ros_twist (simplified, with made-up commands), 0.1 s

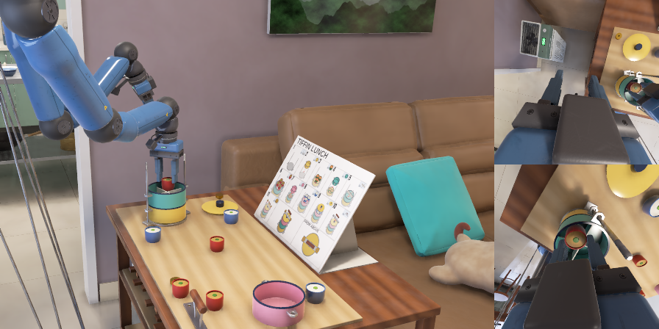R 471 162 940, 0 0 -100, 81 -59 0, 40. L 485 382 1108, 41 16 -90, 2 -99 -17, 51. Base. Camera 3 -1484 1539, 39 87 -31, 91 -40 3

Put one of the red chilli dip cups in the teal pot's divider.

right_twist: {linear: {x: -0.002, y: 0.000, z: -0.057}, angular: {x: 0.00, y: 0.00, z: 0.00}}
right_gripper: {position: 0.032}
left_twist: {linear: {x: 0.000, y: 0.000, z: 0.000}, angular: {x: 0.00, y: 0.00, z: 0.00}}
left_gripper: {position: 0.051}
cmd_vel: {linear: {x: 0.000, y: 0.000}, angular: {z: 0.00}}
